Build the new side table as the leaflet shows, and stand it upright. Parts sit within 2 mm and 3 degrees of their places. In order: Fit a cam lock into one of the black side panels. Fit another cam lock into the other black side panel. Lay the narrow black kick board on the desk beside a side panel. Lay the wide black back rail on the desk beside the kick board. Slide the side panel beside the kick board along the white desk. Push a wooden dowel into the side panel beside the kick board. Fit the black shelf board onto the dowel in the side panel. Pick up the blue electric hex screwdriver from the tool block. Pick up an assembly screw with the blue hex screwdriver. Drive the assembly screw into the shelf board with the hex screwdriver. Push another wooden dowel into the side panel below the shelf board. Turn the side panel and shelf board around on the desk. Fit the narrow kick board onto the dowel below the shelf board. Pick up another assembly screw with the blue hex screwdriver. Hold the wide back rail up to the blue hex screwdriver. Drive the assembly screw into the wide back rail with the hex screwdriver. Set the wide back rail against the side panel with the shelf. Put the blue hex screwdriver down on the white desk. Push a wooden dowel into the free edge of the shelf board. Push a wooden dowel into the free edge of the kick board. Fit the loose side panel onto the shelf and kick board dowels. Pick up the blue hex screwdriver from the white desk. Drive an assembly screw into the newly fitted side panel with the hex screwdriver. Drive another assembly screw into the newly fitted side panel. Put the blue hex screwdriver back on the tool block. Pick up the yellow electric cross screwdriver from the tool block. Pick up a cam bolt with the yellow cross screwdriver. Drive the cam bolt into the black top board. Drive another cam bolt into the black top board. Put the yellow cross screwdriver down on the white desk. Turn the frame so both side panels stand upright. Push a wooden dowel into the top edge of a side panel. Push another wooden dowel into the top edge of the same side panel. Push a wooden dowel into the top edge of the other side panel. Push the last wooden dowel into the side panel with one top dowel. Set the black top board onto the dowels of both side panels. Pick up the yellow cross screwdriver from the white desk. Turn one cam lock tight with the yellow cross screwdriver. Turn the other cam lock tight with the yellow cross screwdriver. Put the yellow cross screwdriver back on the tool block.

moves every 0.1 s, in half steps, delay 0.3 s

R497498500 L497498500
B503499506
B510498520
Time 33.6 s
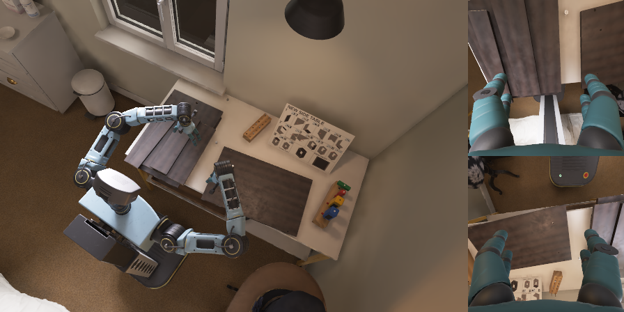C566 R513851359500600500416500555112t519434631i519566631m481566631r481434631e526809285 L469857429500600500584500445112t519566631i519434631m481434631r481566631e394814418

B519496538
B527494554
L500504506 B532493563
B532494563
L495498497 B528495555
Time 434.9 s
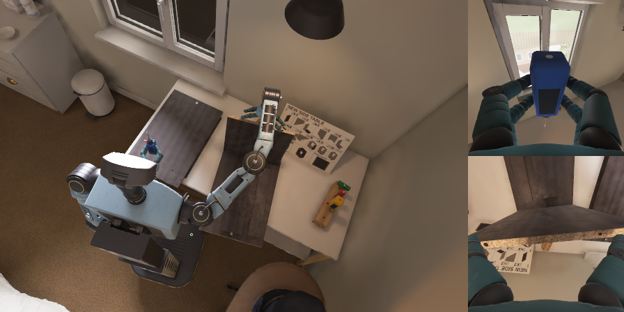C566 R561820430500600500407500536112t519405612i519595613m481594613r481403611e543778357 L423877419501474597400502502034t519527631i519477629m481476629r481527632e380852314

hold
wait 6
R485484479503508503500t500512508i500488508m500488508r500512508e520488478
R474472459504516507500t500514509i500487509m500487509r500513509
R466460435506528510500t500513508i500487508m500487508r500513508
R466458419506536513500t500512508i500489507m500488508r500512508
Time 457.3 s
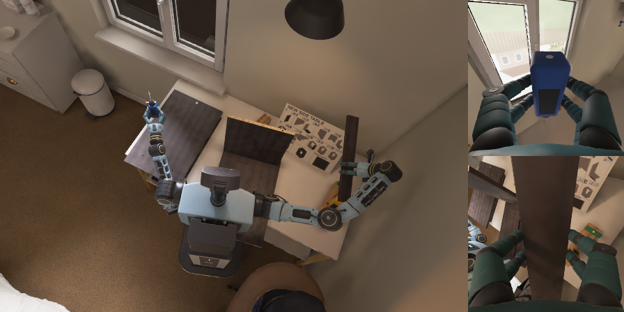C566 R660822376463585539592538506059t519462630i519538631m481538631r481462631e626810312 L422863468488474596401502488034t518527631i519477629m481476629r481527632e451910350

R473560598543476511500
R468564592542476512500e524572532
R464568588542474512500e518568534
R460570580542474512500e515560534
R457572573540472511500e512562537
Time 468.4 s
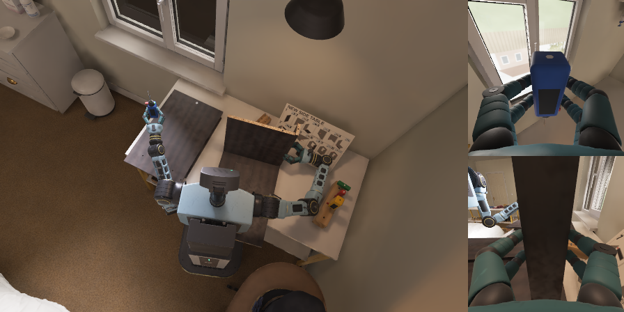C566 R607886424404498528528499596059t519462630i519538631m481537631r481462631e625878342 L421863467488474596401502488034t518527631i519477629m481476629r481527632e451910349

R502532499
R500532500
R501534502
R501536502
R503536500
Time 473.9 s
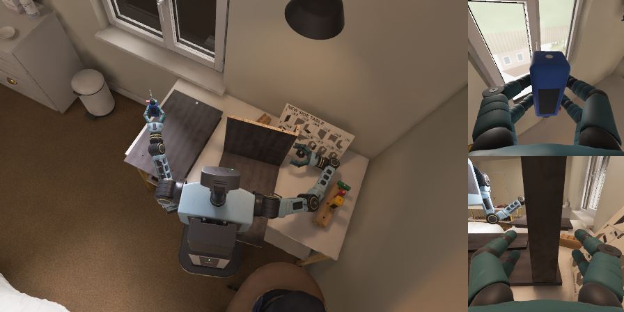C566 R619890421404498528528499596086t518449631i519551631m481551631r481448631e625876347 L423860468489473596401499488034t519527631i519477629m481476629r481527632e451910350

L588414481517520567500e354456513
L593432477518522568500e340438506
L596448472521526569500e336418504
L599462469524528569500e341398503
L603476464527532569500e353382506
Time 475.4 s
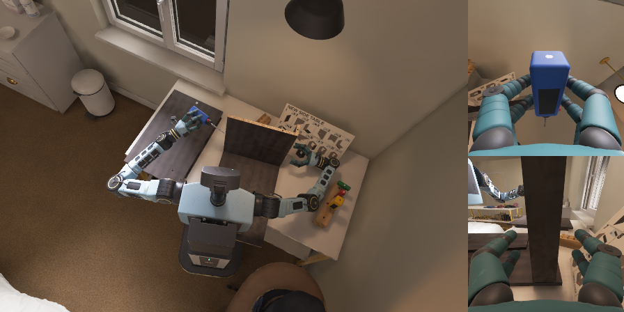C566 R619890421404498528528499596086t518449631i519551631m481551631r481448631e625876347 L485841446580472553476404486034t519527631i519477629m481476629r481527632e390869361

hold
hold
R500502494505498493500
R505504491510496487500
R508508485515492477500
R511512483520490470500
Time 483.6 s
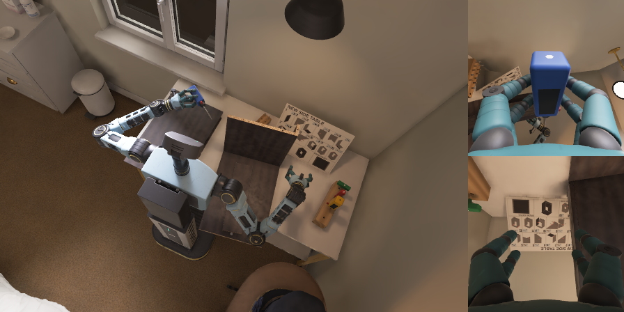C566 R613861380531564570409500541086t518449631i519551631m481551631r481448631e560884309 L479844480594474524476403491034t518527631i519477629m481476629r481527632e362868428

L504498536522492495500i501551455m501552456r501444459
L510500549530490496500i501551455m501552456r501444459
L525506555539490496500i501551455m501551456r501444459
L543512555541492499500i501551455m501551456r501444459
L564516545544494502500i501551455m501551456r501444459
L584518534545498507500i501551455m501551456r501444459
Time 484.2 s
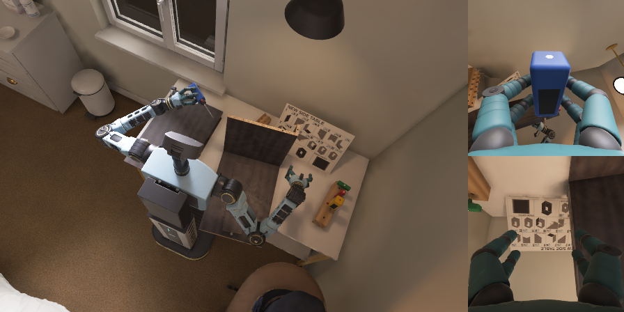C566 R613861380531564570409500541086t518449631i519551631m481551631r481448631e560884309 L479843485592470524474405481034t518527631i519477629m481476629r481527632e365872430

L601518517546502511500i501551455m501551456r501444459
L612518506546504514500i501551455m501551456r501444459
L617516493544506515500i501551455m501551456r501444459
L619516484544508518500
L618514476542510519500
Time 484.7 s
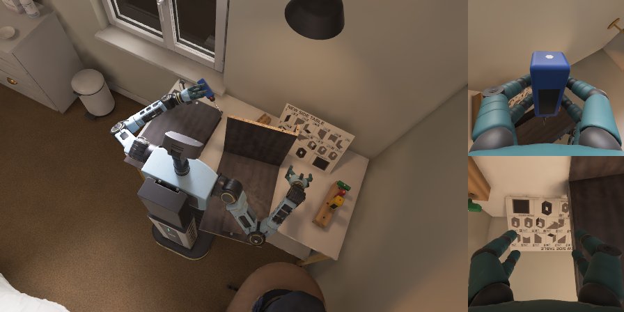C566 R613861380531564570409500541086t518449631i519551631m481551631r481448631e560884309 L493847494592466517477415452034t518527631i519477629m481476629r481527632e381880440

L616512470541512521500e579464554
L609512466539512522500
L604512462541512523500
L600512461541510523500
L594510460542510522500
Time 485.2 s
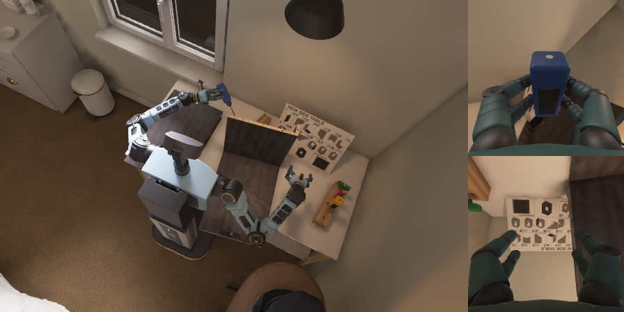C566 R614861380531564570409500541086t518449631i519551631m481551631r481448631e560884308 L517851491597474501482432429034t518527631i519477629m481476629r481527632e399879452

L590510458539510522500
L583510459539510522500
L579512460539510522500
L574512461542510522500
L570512462542510522500
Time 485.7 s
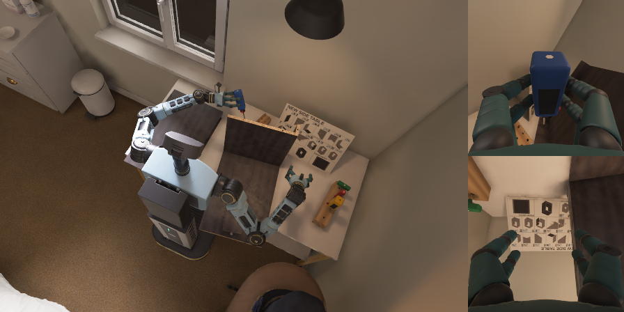C566 R614861380531564570409500541086t518449631i519551631m481551631r481448631e560884309 L539854483599491488485452414034t518527631i519477629m481476629r481527632e415870459

L566512463542508522500
L558512467541506521500
L552510472539506519500
L540512479533504517500
L530518483526504512500
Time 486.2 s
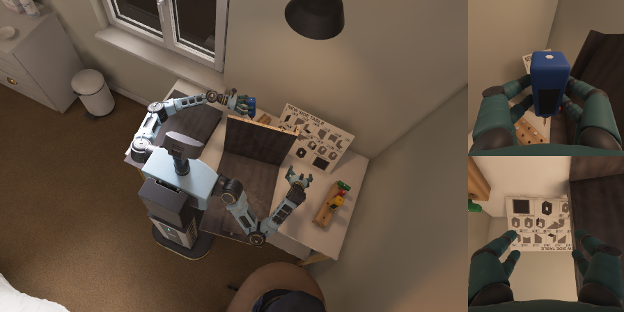C566 R614861380531564570409500541086t518449631i519551631m481551631r481448631e560884309 L555858475597511480483476404034t518527631i519477629m481476629r481527632e428859462

L517530489515502508500
L506540492
L500548497504500502500e508520494
L497550500e506520495
L497540500e503518495
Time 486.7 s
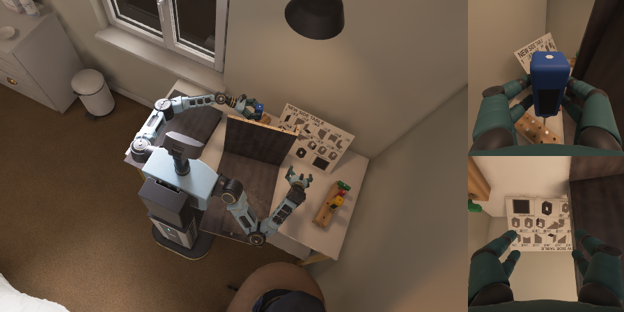C566 R614861380531564570409500541086t518449631i519551631m481551631r481448631e560884309 L564862471595526481482496402034t518527631i519477629m481476629r481527632e437852462

L496524498
hold
hold
hold
hold
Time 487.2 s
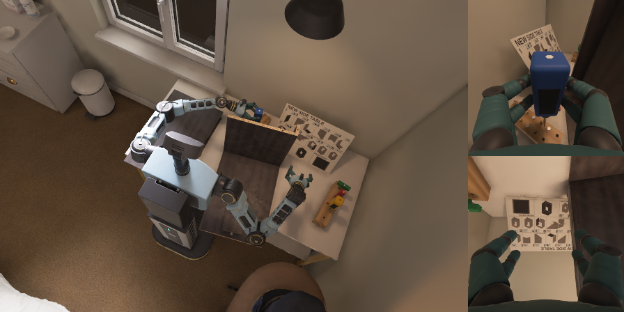C566 R614861380531564570409500541086t518449631i519551631m481551631r481448631e560884309 L564872471594527481481497402034t518527631i519477629m481476629r481527632e438856461

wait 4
L495500488499500498500
L495502481
L493504480
L493506482499500498500
L495508488
L496508493
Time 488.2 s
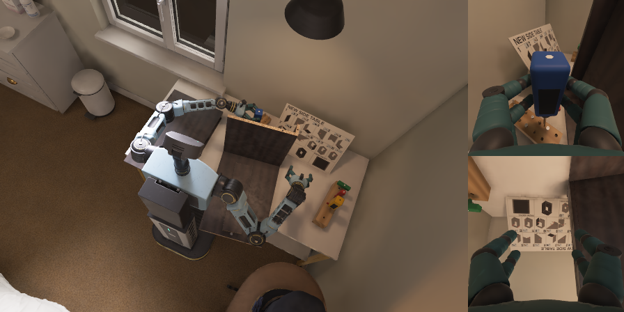C566 R614861380531564570409500541086t518449631i519551631m481551631r481448631e560884309 L564872470595527481481497402034t518527631i519477629m481476629r481527632e437857461

hold
hold
L496498498
hold
hold
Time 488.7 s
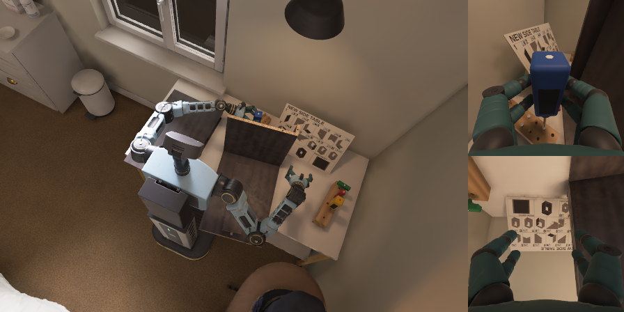C566 R614861380531564570409500541086t518449631i519551631m481551631r481448631e560884309 L564874468595526481481496402034t518527631i519477629m481476629r481527632e436858461

hold
L497500500
L497502500
hold
L497502497
hold
L496502498
L496504498
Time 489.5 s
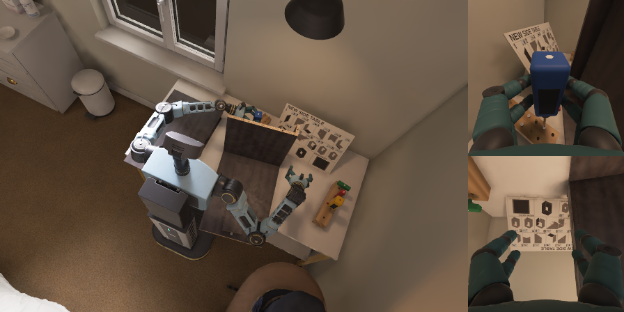C566 R614861380531564570409500541086t518449631i519551631m481551631r481448631e560884309 L564875468595526481481496402034t518527631i519477629m481476629r481527632e436858460

L497504500
hold
hold
hold
hold
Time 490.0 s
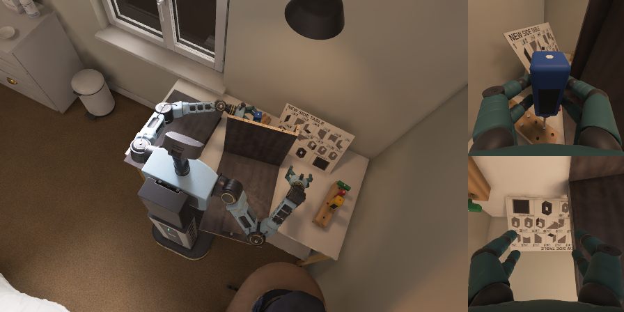C566 R613861379531564570409500541086t518449631i519551631m481551631r481448631e560884309 L563875467595526481481496402034t518527631i519477629m481476629r481527632e436859460

hold
L497504500
hold
hold
L497506500
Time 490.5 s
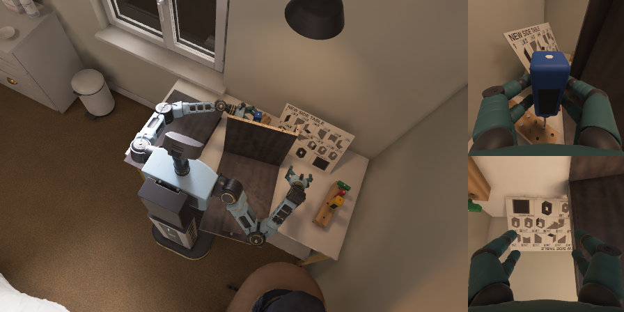C566 R614861379531564570409500541086t518449631i519551631m481551631r481448631e560884309 L563875467595526481481496402034t518527631i519477629m481476629r481527632e437859460

hold
hold
L498504501
hold
hold
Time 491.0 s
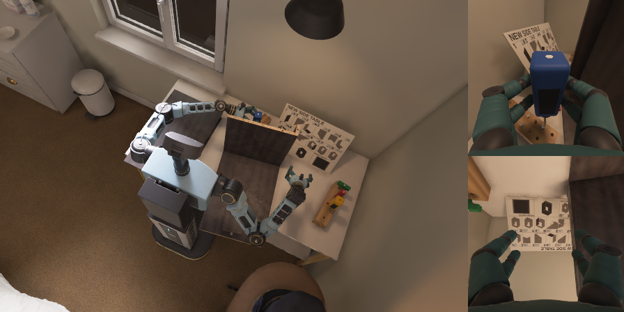C566 R613861379531564570409500541086t518449631i519551631m481551631r481448631e560884309 L563875467595526481481496402034t518527631i519477629m481476629r481527632e437859460

L499506498
hold
hold
hold
L498506501
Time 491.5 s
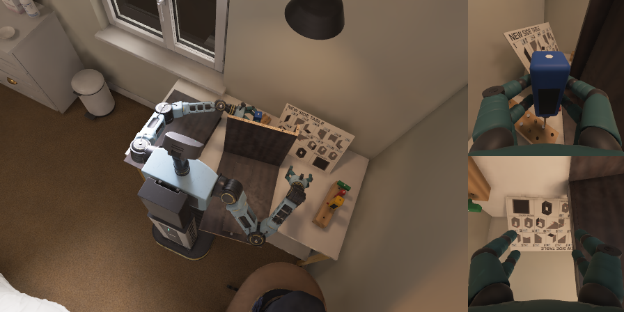C566 R614861379531564570409500541086t518449631i519551631m481551631r481448631e560884309 L563875467595526481481496402034t518527631i519477629m481476629r481527632e437859460

Li501551455m501551456r501444458
hold
hold
hold
L497502500
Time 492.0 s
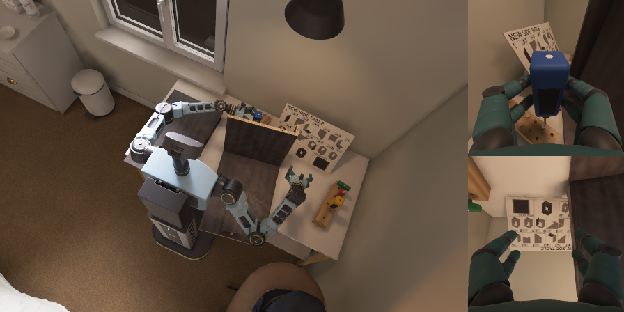C566 R613861379531564570409500541086t518449631i519551631m481551631r481448631e560884309 L563875467595526481481496402034t518527631i519477629m481476629r481527632e437859460

L497498500
hold
hold
L499498498i501551455m501551456r501444458
Li501551455m501551456r501444458
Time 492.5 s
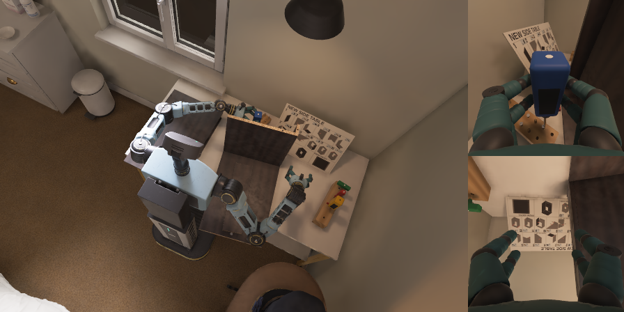C566 R614861379531564570409500541086t518449631i519551631m481551631r481448631e560884309 L563875467595526481481496402034t518527631i519477629m481476629r481527632e437859460

Li501551455m501551456r501444458
Li501551455m501551456r501444458
Li501551455m501551456r501444458
L497500500i501551455m501551456r501444458
Li501551455m501551456r501444458
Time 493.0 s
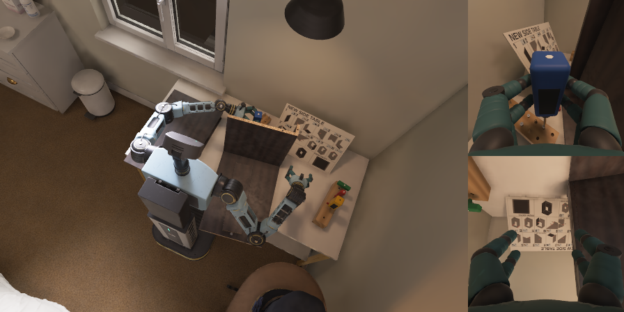C566 R614861380531564570409500541086t518449631i519551631m481551631r481448631e560884309 L563875467595526481481496402034t518527631i519477629m481476629r481527632e437858460

L497502500i501551455m501551456r501444458
Li501551455m501551456r501444458
Li501551455m501551456r501444458
Li501551455m501551456r501444458
L499500498i501551455m501551456r501444458
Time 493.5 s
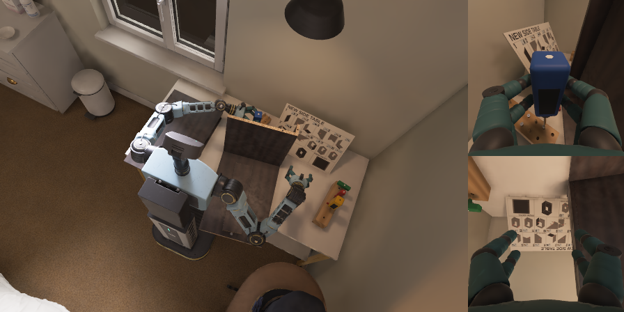C566 R614861380531564570409500541086t518449631i519551631m481551631r481448631e560884309 L563875468595526481481496402034t518527631i519477629m481476629r481527632e437859460

L499498498i501551455m501551456r501444458
Li501551455m501551456r501444458
L499496498i501551455m501551456r501444458
L496496495i501551455m501551456r501444458
L495496497i501551455m501551456r501444458
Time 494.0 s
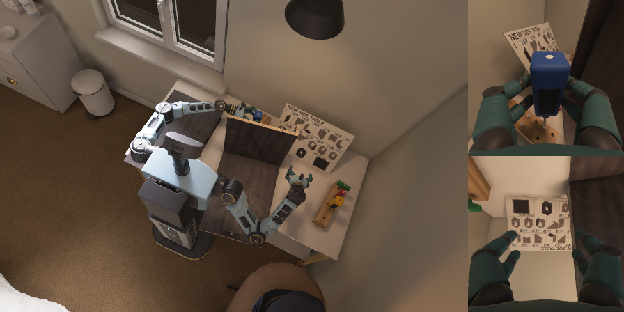C566 R614861380531564570409500541086t518449631i519551631m481551631r481448631e560884309 L563875468595526481482496402034t518527631i519477629m481476629r481527632e437859460

L493494501i501551455m501551456r501444458
L493496501i501551455m501551456r501444458
L496498501i501551455m501551456r501444458
L496502498i501551455m501551456r501444458
L496504498i501551455m501551456r501444458
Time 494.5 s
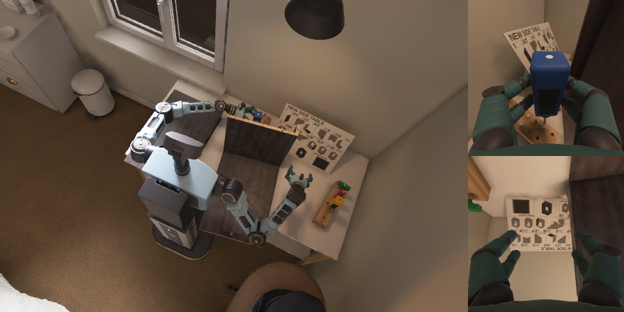C566 R614861380531564570409500541086t518449631i519551631m481551631r481448631e560884309 L563875467595526481482496402034t518527631i519477629m481476629r481527632e436858461

L496506498
L497506500
L499508498
hold
L499506498
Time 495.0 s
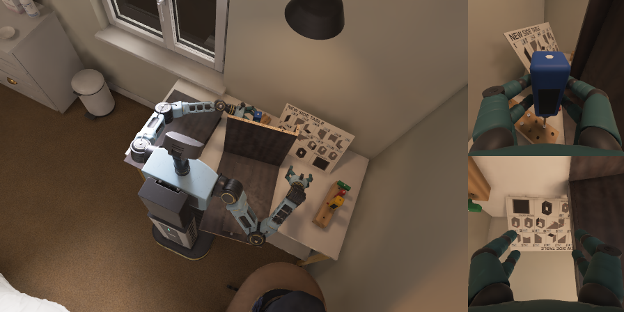C566 R614861379531564570409500541086t518449631i519551631m481551631r481448631e560884309 L563875468595526481481496402034t518527631i519477629m481476629r481527632e436859460

hold
hold
L499502498502500499500
L499504498503500497500
L497504500
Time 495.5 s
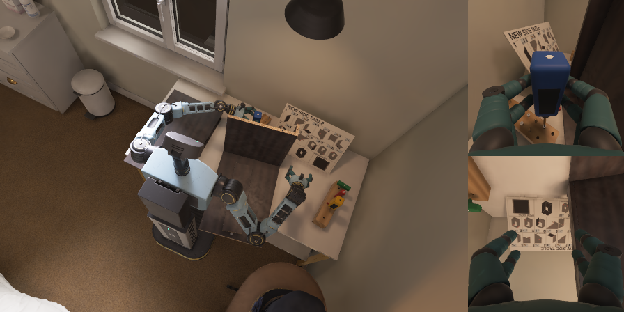C566 R614861380531564570409500541086t518449631i519551631m481551631r481448631e560884309 L563876468595526481482496402034t518527631i519477629m481476629r481527632e436859460

L497502500
L499500498
L500498500
L500496497
L497498497
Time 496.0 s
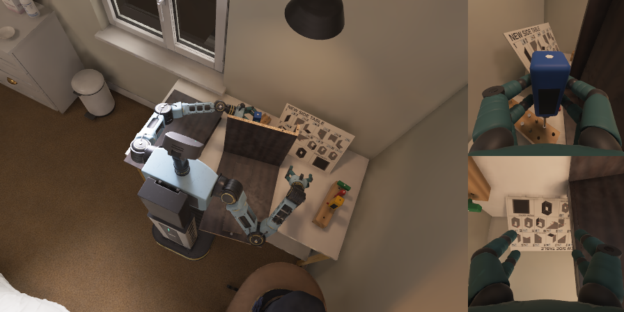C566 R613861379531564570409500541086t518449631i519551631m481551631r481448631e560884309 L563876467595525482482498402034t518527631i519477629m481476629r481527632e436860460

L495496497
L492494499
L493496501
L496498501
L497502500
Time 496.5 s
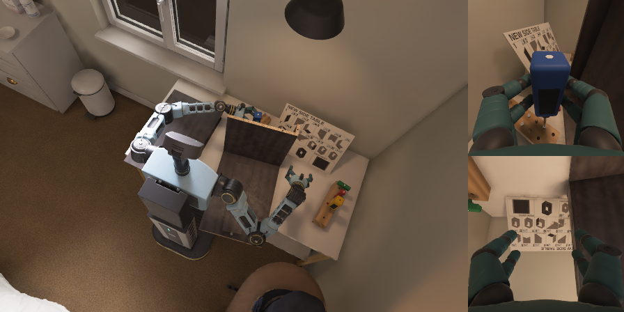C566 R614861380531564570409500541086t518449631i519551631m481551631r481448631e560884309 L563876467595525482482498402034t518527631i519477629m481476629r481527632e436859460

L497504497
L497506497
hold
L498504501
L500502503
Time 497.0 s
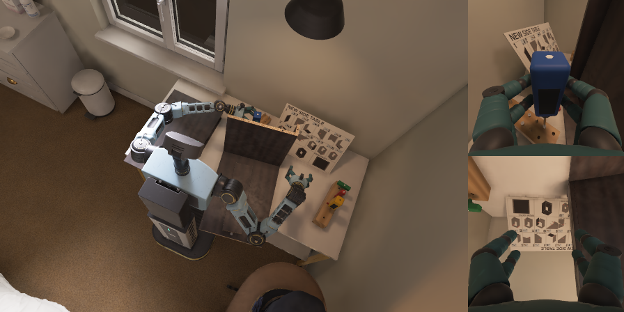C566 R614861379531564570409500541086t518449631i519551631m481551631r481448631e560884309 L563876468595525482481498402034t518527631i519477629m481476629r481527632e436860460

L501500504
L500500503
L500498500
L502498499
hold
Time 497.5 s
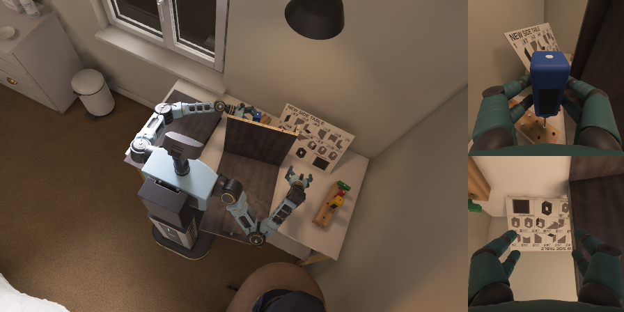C566 R613861380531564570409500541086t518449631i519551631m481551631r481448631e560884309 L563876468595525481481498402034t518527631i519477629m481476629r481527632e436860460

L502496496
hold
hold
L498494494
L496496495
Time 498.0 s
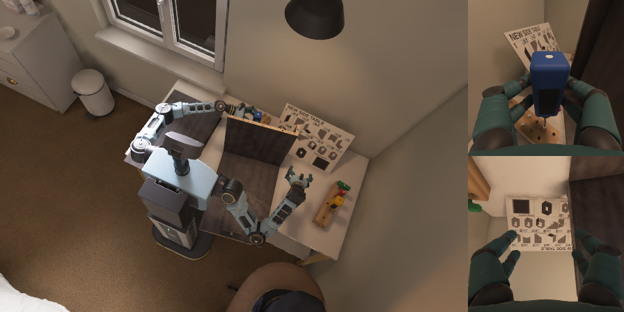C566 R614861380531564570409500541086t518449631i519551631m481551631r481448631e560884309 L563876468595525481482497402034t518527631i519477629m481476629r481527632e436860460

hold
L496500498
L496504498
L496506498
hold
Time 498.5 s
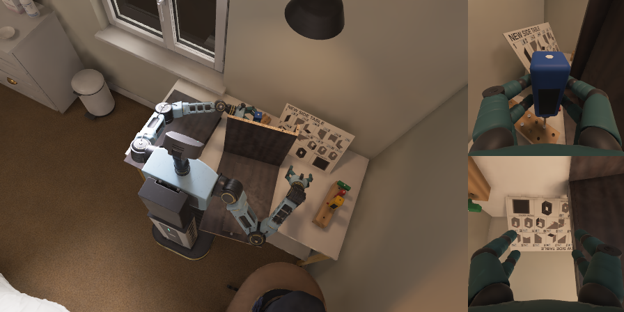C566 R614861380531564570409500541086t518449631i519551631m481551631r481448631e560884309 L563875467595526482482498402034t518527631i519477629m481476629r481527632e436859460

L499506498
L499504498
L499500498
L497500497
L496498495
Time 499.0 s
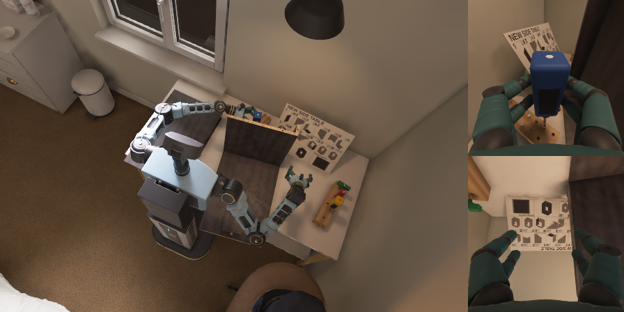C566 R613861379531564570409500541086t518449631i519551631m481551631r481448631e560884309 L563876467595525482482498402034t518527631i519477629m481476629r481527632e436860460

L493496498
L493496498
hold
L493494501
L493496501
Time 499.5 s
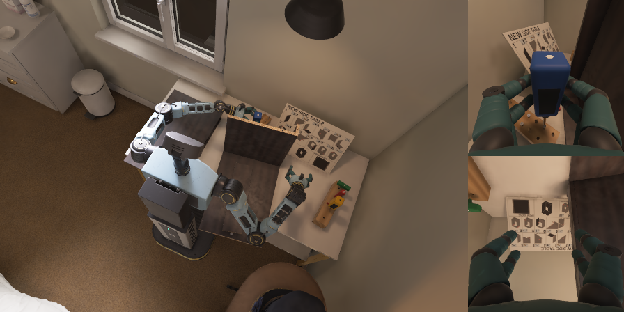C566 R614861380531564570409500541086t518449631i519551631m481551631r481448631e560884309 L563876467595525482482498402034t518527631i519477629m481476629r481527632e436859460

L496500501
L497504500
L499506498
L496506498
L496508498
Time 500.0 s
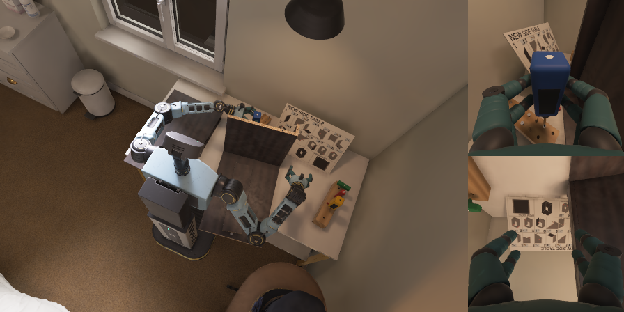C566 R614861380531564570409500541086t518449631i519551631m481551631r481448631e560884309 L562876467595525482481498402034t518527631i519477629m481476629r481527632e435860461

hold
hold
L498506501
hold
L498502501
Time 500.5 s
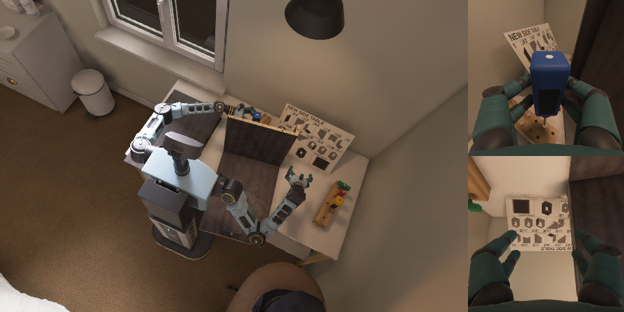C566 R613861379531564570409500541086t518449631i519551631m481551631r481448631e560884309 L562876467595524482482498402034t518527631i519477629m481476629r481527632e435860460

L498500501
L498502501
hold
hold
hold
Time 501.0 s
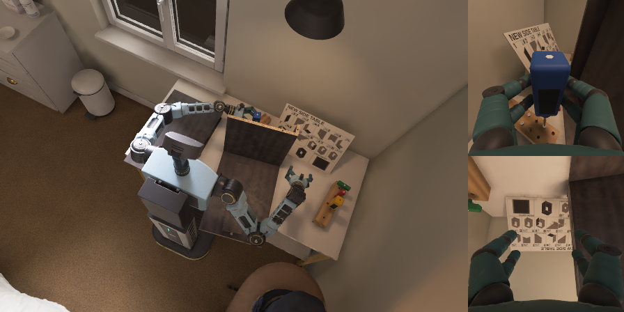C566 R614861380531564570409500541086t518449631i519551631m481551631r481448631e560884309 L562876467595525482482498402034t518527631i519477629m481476629r481527632e435860460

hold
L498500501
L497500503
L498498501
L500496503
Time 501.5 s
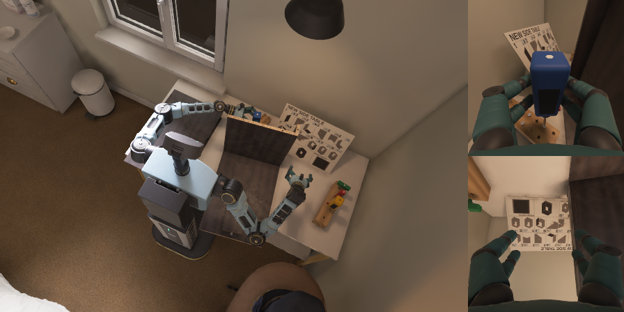C566 R614861380531564570409500541086t518449631i519551631m481551631r481448631e560884309 L562876468595525482482498402034t518527631i519477629m481476629r481527632e435860460

L501498502i501551455m501551456r501444458
hold
L500496500i501551455m501551456r501444458
Li501551455m501551457r501444458
L499498498
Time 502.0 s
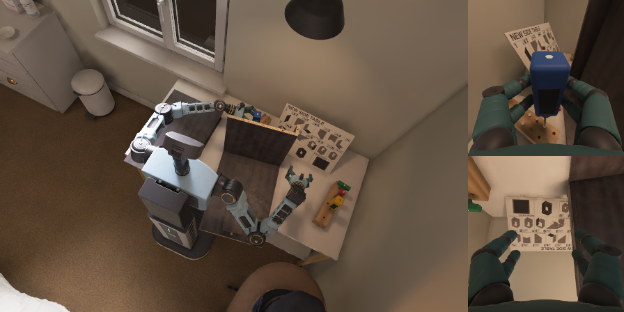C566 R614861380531564570409500541086t518449631i519551631m481551631r481448631e560884309 L563876468595525481481497402034t518527631i519477629m481476629r481527632e436860460

L499502498
hold
L499502498
hold
L498502501
